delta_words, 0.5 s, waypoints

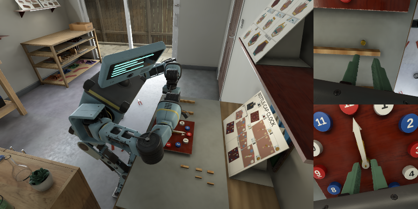R 70 686 701, -1 100 -1, -26 -1 -97, 21. L 82 653 926, 0 100 1, -91 -1 42, 25. Base. Camera 1606, -1 59 81, 100 3 0

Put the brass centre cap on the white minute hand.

R left 1 up 21 near 5 L down 27 near 9 cw 2 close 1 B500500500
